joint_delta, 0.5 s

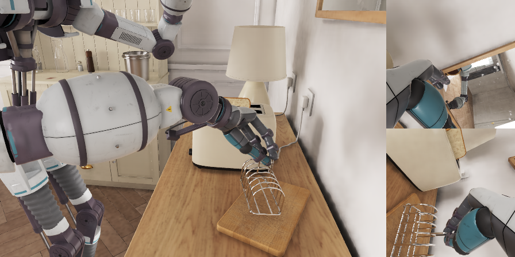R joints 55 60 -53 106 63 -32 -42, 749 -263 164, 65 -8 -75, 30 94 15, 0, tips 22 49 152, 30 62 154, 6 61 153. L joints 62 47 -8 122 64 -69 119, 657 213 688, 39 -92 2, -88 -37 28, 119, tips 21 14 152, 30 -130 154, 6 -130 154. Torso joints 552. Camera 662 -878 484, -13 91 -38, 99 14 0

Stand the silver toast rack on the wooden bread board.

R416427586547134368799500t501505498i500495498m500500500 L499500501500500500500500
